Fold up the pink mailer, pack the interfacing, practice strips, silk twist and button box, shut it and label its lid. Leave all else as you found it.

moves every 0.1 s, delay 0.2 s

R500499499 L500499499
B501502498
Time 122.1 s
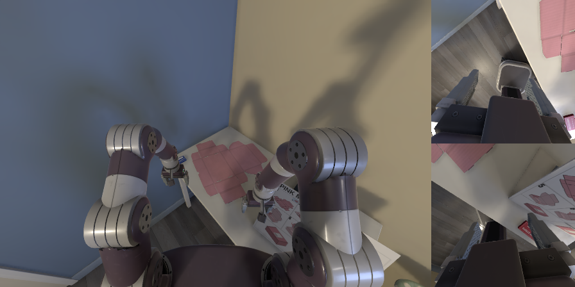C544 R541670318500600499600500498094e542549291 L447676354500600499600500497094e448562313

B503508491
B507516482
B511525473
B514533465
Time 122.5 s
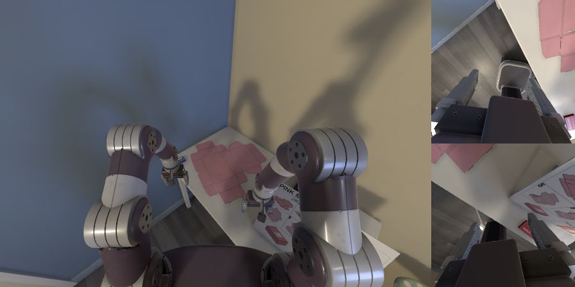C544 R540670318500600499600500498094e541549292 L446675355500600499600500497094e447562313

B517540457
B521546449
B524551443
B526556438
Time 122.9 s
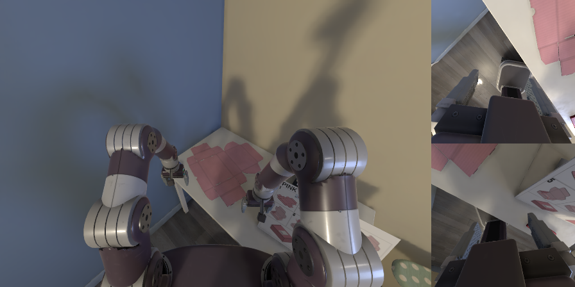C544 R540670318500600499600500498094e543549291 L446676355500600499600500498094e449562312

B527560434
B529563430
B531564428
B532566427
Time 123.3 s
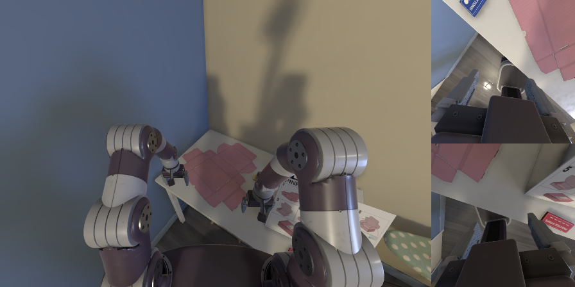C544 R541670318500600499600500498094e544549291 L447676355500600499600500497094e449562311

B531566427
B530564429
B529562432
B527559435
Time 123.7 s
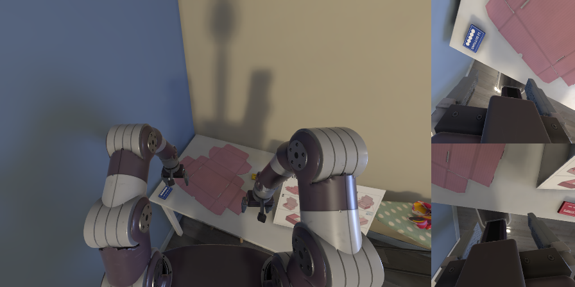C544 R541670318500600499600500498094e544549291 L447676354500600499600500497094e450562310

B525554440
B522548446
B520543452
B516536460
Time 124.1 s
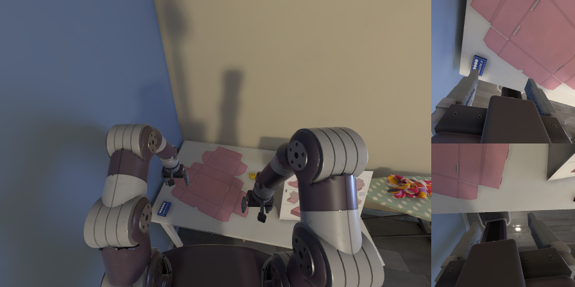C544 R541670318500600499600500498094e544549291 L447676355500600499600500497094e450562311

B513529469
B509521478
B505513486
hold
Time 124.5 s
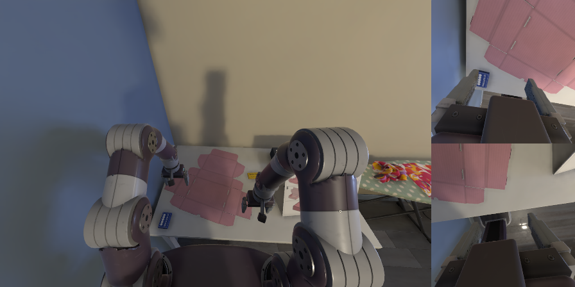C544 R541670318500600499600500498094e543549290 L447676354500600499600500497094e450562312

hold
hold
hold
hold
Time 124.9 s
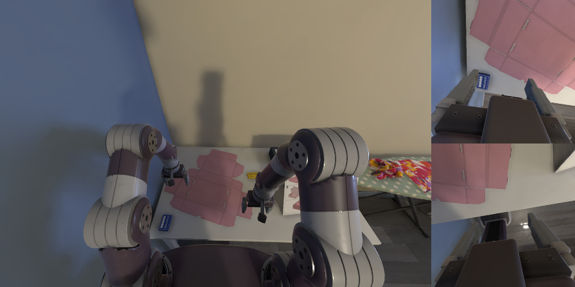C544 R541670318500600499600500498094e542549291 L447676354500600499600500497094e448562313

hold
hold
hold
R501508516500503500500 L499506515502503500500
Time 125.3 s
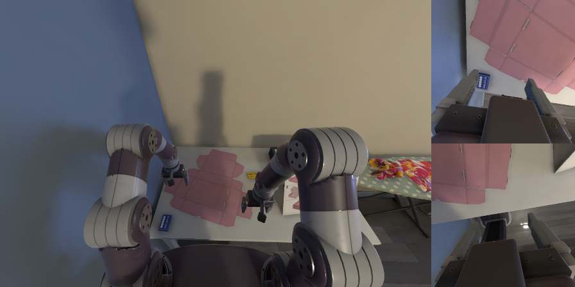C544 R541670318500600499600500498094e542549291 L447676354500600499600500497094e448562313

R502518534500506500460 L496514532505505499460
R503526549500507500460 L494521546506506499460
R503528555501507500460 L494523552506507499460
R503529556501506500460 L494523554506507499460
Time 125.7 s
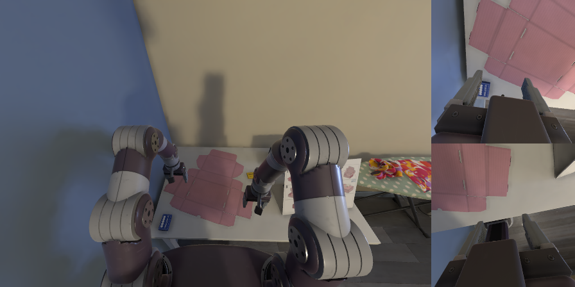C544 R541675328500600499600500492058e542553298 L446680363501600503600499493064e447566317

R503529555502506500460 L494523553507507499460
R503529554502507500500 L494524552508507499500
R504530554502507500500 L495526551508507499500
R504534549502507500500 L497530545508506500500
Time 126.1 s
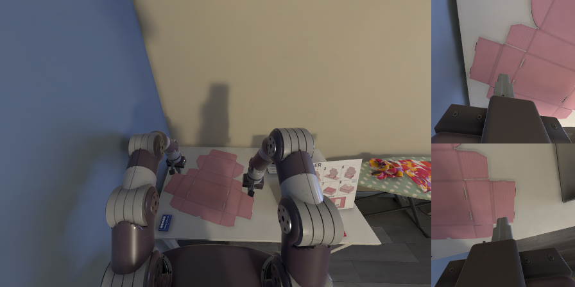C544 R543688350500600498599500483000e542567315 L443690385503599510598499482000e445582328

R504539542502507500500 L499534537507506500500
R504538528502507500500 L501533526507507499500
R504532516502506500500 L502528516507507499500
R502518507502504500500 L502515507506504499500
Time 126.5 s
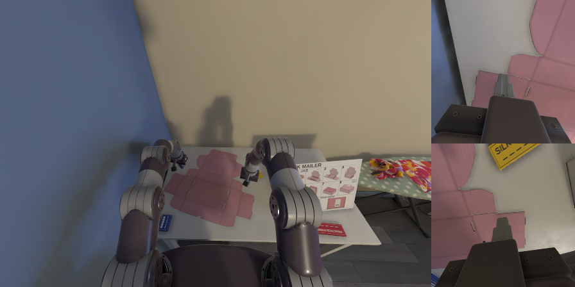C544 R544703369500600498596499473000e543587327 L442704402506598518596499473000e444603335

L501505501
hold
hold
hold
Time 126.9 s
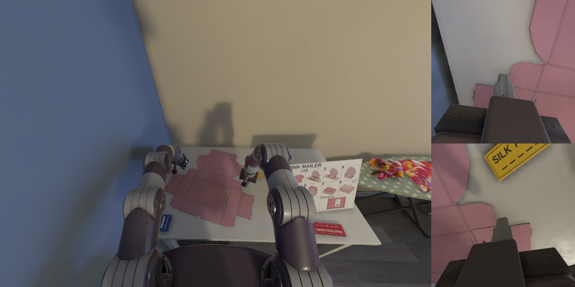C544 R545710372500600500595500468000e544596331 L443710405508597523595500468000e443612336

hold
L501498499
R501498499 L501497498
hold
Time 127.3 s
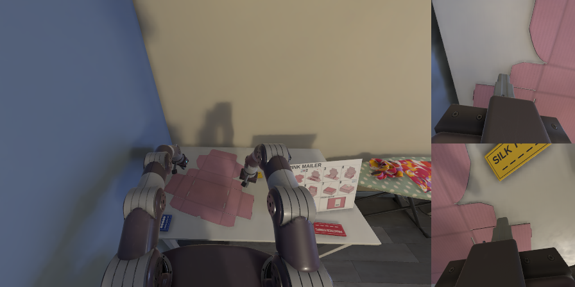C544 R545710372500600500595500469000e544596331 L443710405508597523595500469000e443612336

hold
L500499499
hold
R500505499 L500505499
R501514499 L500515499
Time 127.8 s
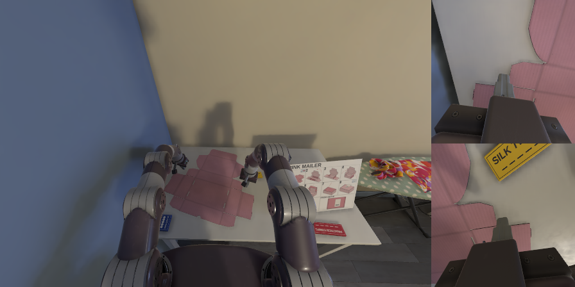C544 R545710372500600500595500469000e544596331 L443710405508597523595500469000e443612336

R502519499 L499520498
R501516499 L499517499
R500511499 L500511499
R500508499 L501508498
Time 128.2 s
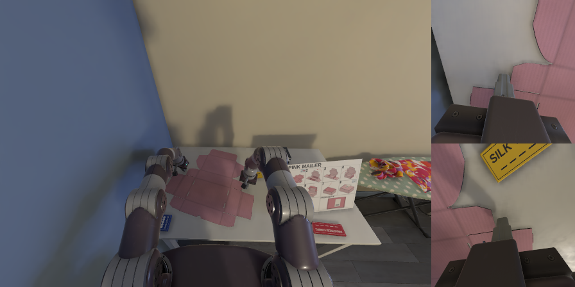C544 R546716372500600500595500469000e544600332 L443716405508597523595500468000e443617336

R499505500 L502504498
R496502501 L505501498
R492500501 L508500497
R490500502 L509500496
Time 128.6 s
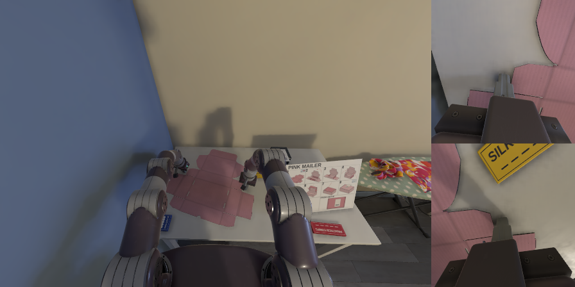C544 R546719372500600500595500469000e544604332 L443719405508597523595500469000e443621337

R492500502 L507500496
L505500497
hold
hold
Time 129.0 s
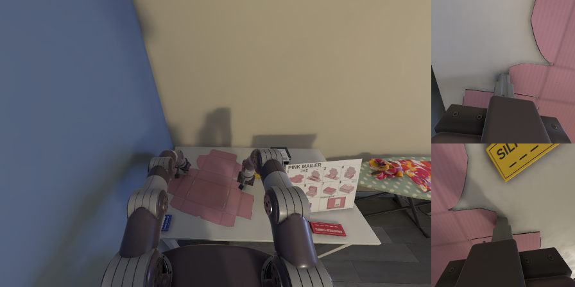C544 R543719373501600500595499468000e542604333 L445719405507597524595501468000e445619337

R498500501 L505500496499499499500
R499499502501498502500 L505499494498498499500
R502499504501496502500 L507499490497497499500
R505499506501495501500 L508500486495495500500
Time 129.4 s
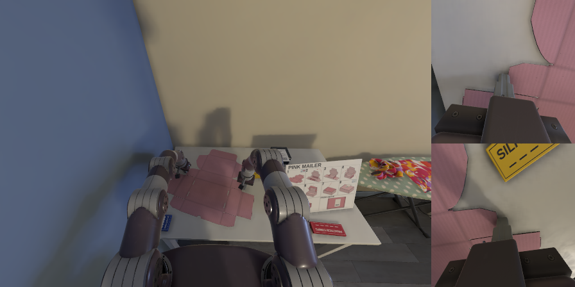C544 R543719373501600500595499469000e542605333 L446719404506597524595502469000e445619337

R506499507501494501500 L508501481494494500500
R505499507501493501500 L508500479493493500500
R505499507501492501500 L507500476492492499500
R504499507501492501500 L507501474491491499500
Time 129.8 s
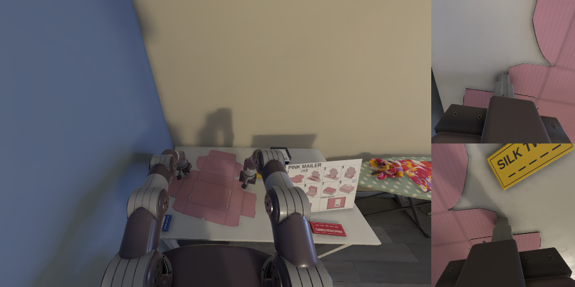C544 R546719375501600499597499476000e544605333 L446719399503598519597502476000e447616336

R502499506501492502500 L506501474491491499500
R499499505501492502500 L504501475492492499500
R497499505501492501500 L503501476493493499500
R496499504502493501500 L503501478493494499500
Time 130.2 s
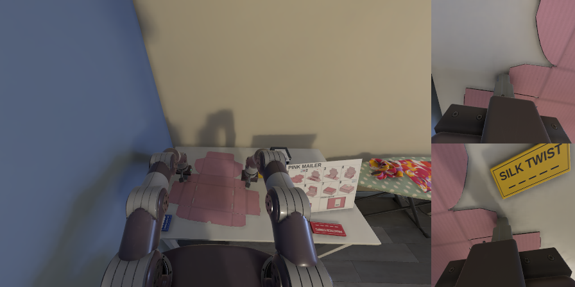C544 R549719377501600499599499487000e546607333 L447719390500600509599502488000e448612336

R494499503501495501500 L503501482494495499500
R494499501501496502500 L503501486495496498500
R494499501 L503501490
L504502494
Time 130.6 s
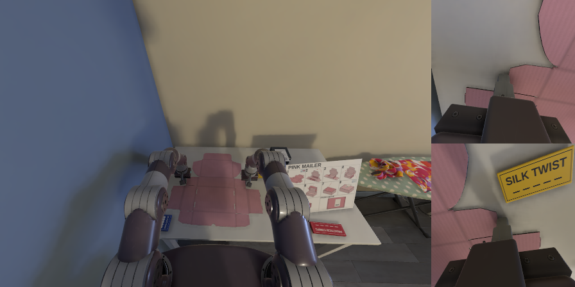C544 R549719379502600499600498496000e546608334 L446719383498600503600502496000e448609336

R495500499
R495500499
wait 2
R495496499
R496491499
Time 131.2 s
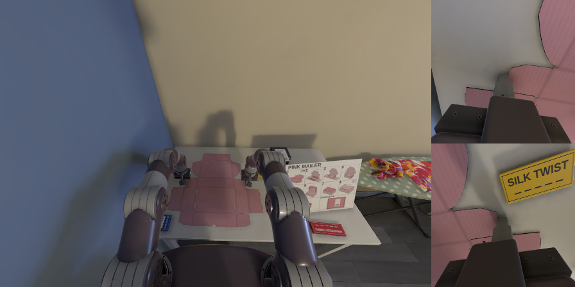C544 R549719379501600500600499497000e546608334 L446720382499600501600501497000e448609336

R495486499
R493483499
R490480500
R486478500500500501500
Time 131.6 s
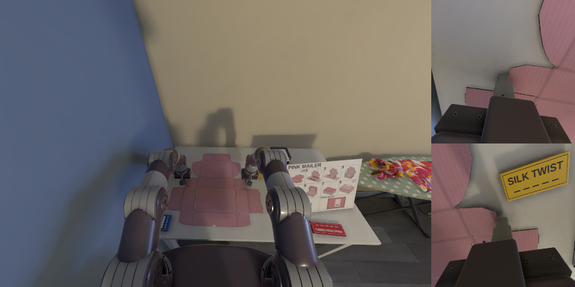C544 R549715379501600500600499497000e546606333 L446720382499600501600501497000e448609336

R481478499
R475481499
R469489499
R465498499
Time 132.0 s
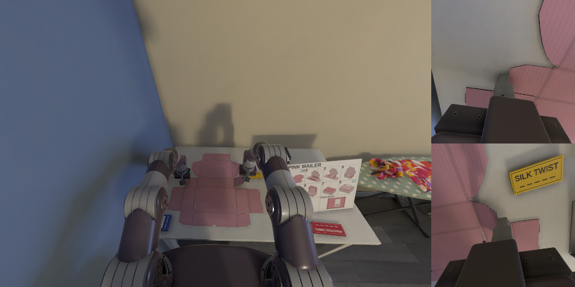C544 R544706380501600500600499497000e543598332 L446720382499600501600501497000e448609336

R465502500
R466506500
R469512499
R473517499
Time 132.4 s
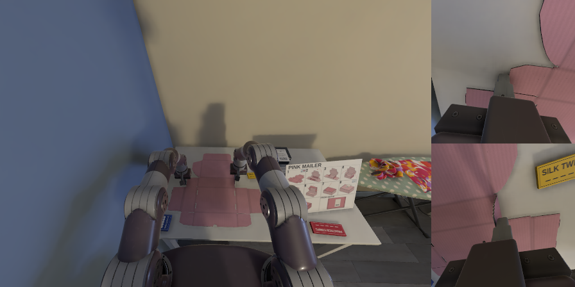C544 R529705380501600500600499497000e535597331 L447720382500600500600500497000e448609336

R479522499
R485524500
R492518500
R498509499 L502500499
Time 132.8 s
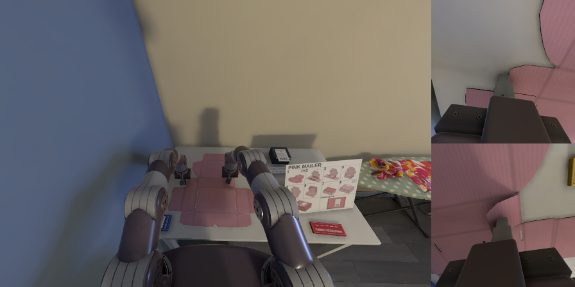C544 R519713380501600500600499497000e528604332 L447720382500600500600500497000e448609336

L504496499
L506491500
L506486501
L506483500
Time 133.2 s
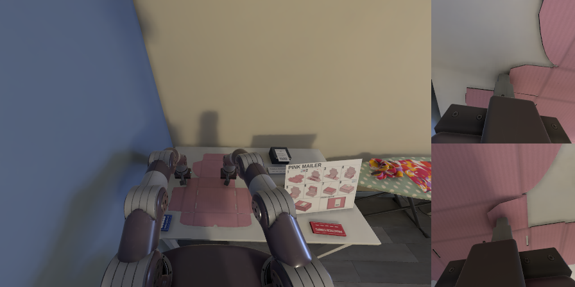C544 R518716380500600500600500497000e527609332 L448719382500600500600500497000e449609336

L508480499
L512478499
L517478499
L522480499
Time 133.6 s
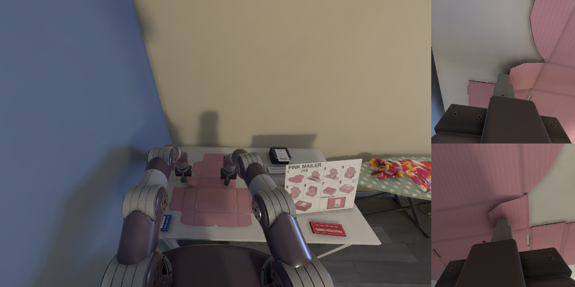C544 R518716380500600500600500497000e527609332 L450712382500600500600500497000e450603335

L528487499
R500502499 L534494498
L538503498
L537510499
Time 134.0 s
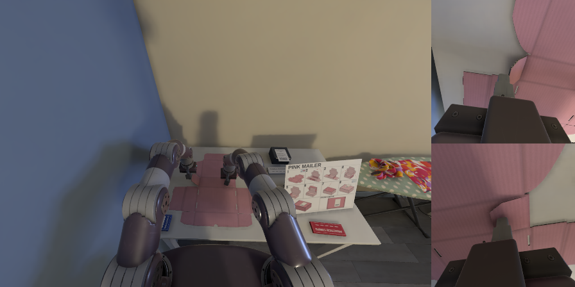C544 R518716381501600500600500497000e527609333 L459704382499600501600501497000e455597334

L532513500
L528518498
L522523498
L516524499
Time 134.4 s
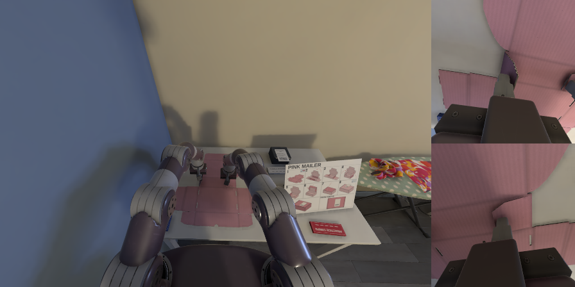C544 R517716380500600500600500497000e527609332 L473709382499600500600501498000e463600334

L508518499
L503509500
hold
hold
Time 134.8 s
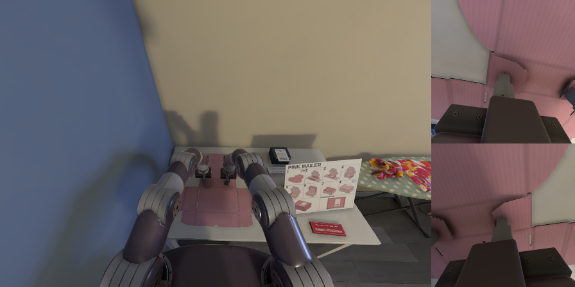C544 R517716380500600500600500497000e527609332 L478717381500600500600500498000e467609334

hold
hold
R500493499 L500491500
R500483499 L500480499
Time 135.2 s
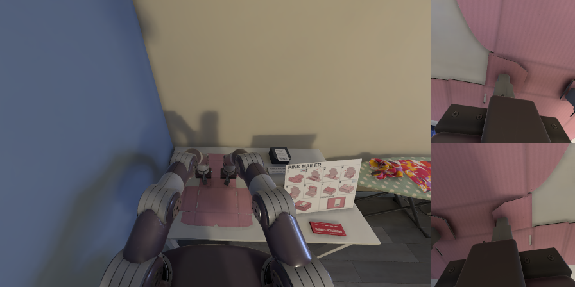C544 R517716380500600500600500497000e527609333 L478717381500600500600500497000e467610334

R500470499 L500469498
R501462498 L500462498
R501459498 L500459498
R503462497 L497463496
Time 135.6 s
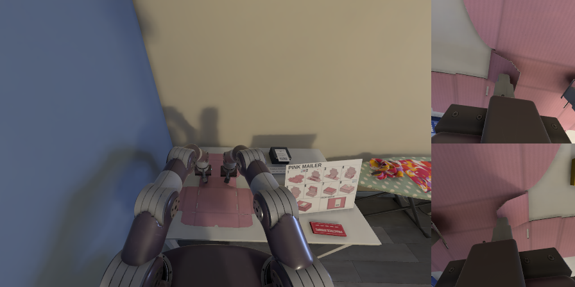C544 R517708380500600500600500497000e527603331 L478708381500600500600500497000e467603332

R517475486499500501500 L486476484
R533489473499500501540 L472490472499500499540
R545498464500500501540 L463498464499500498540
R548499463500500501540 L458500462500501498540
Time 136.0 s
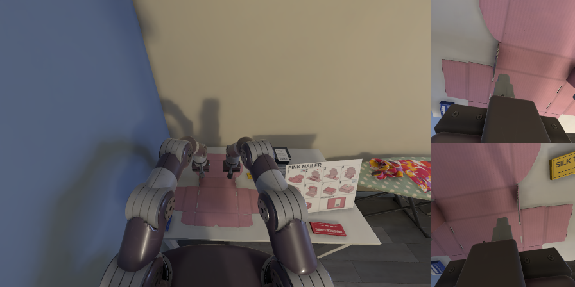C544 R522696376499600500600501497000e529590328 L474696377500600501600500497000e465590329

R551500464500501501540 L453502465500501499540
R553503467500501501540 L450504470499500499540
R553509471499500501516 L451511476499500499519
R549517475499500501500 L455520480
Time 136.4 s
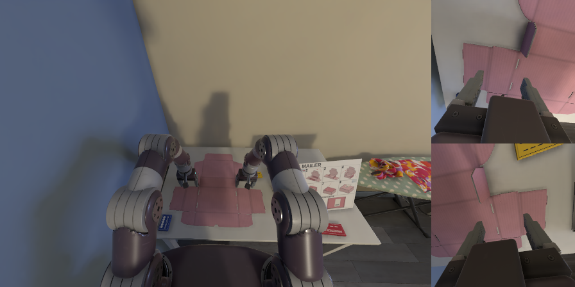C544 R542696361497600501600503497089e541580324 L456696363503600501600497497086e454580325

R536531482 L469533487500500499500
R520541490500501501500 L485540494500500499500
R508541496 L495539497
R502532498500500501500 L498530499500500499500
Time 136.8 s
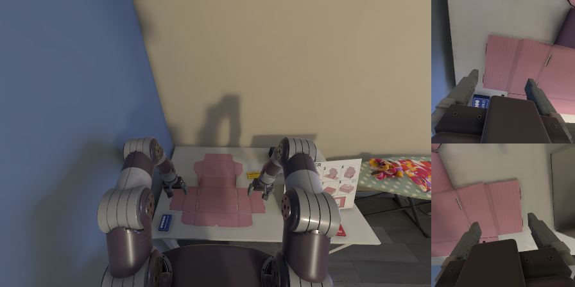C544 R559705352494600500600506497094e555583323 L441707356506600500600494497094e442584326

R500521498 L500520499
R500512498 L500512499
R497505500 L504505499
R493501500 L507501499
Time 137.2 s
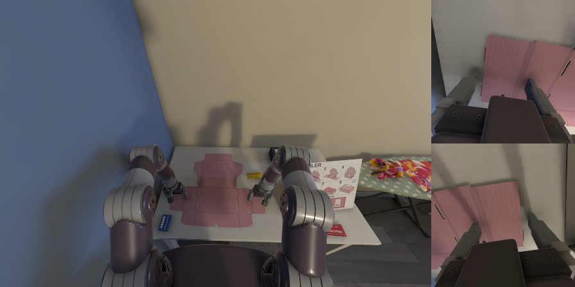C544 R560718351493600500600507496094e558595326 L440718355507600499600493497094e440595329

R490501500 L509501499
R490501500 L509501500
L507500500
hold
